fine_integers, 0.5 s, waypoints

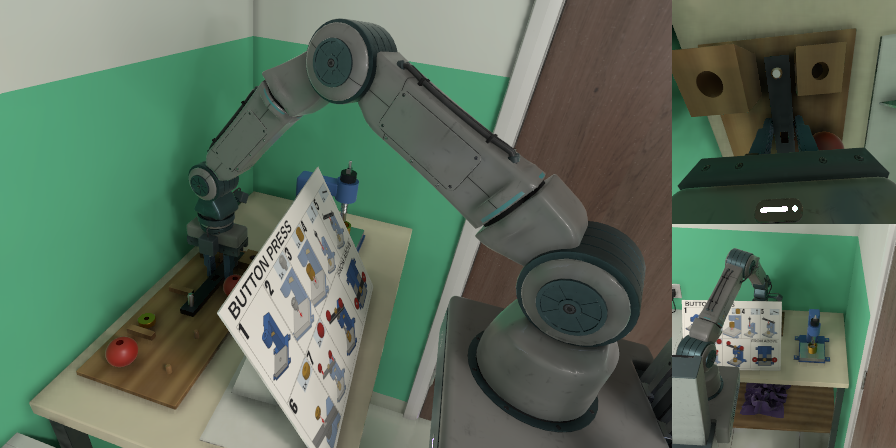R 625 -175 23, 0 -1 -100, -100 0 0, 30. Base. Camera 256 434 594, 18 -83 -52, -96 -27 11
62538,-17543,2288,22111,-22167,129,3003,0,0,0

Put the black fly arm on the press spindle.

62550,-17552,4582,22094,-22190,129,3,0,-1,-1
